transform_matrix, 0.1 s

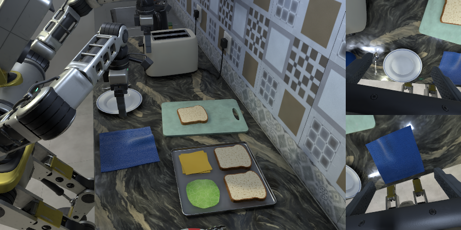R 397 -75 230, 0 0 -100, 0 -100 0, 110. L 487 271 262, 0 0 -100, 0 -100 0, 110. Base. Camera 480 -796 718, 8 79 -61, 99 -11 -1
right matrix: 1.000 -0.001 -0.003 0.397 -0.001 -1.000 0.001 -0.075 -0.003 -0.001 -1.000 0.230; gripper: 0.110
left matrix: 1.000 0.000 -0.001 0.487 0.000 -1.000 0.001 0.271 -0.001 -0.001 -1.000 0.262; gripper: 0.110
base: 0.000 0.000 0.000

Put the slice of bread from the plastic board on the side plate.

right matrix: 1.000 -0.001 0.000 0.397 -0.001 -1.000 0.000 -0.074 0.000 0.000 -1.000 0.230
left matrix: 1.000 0.000 0.001 0.487 0.000 -1.000 0.001 0.272 0.001 -0.001 -1.000 0.263
base: -0.002 0.000 0.051
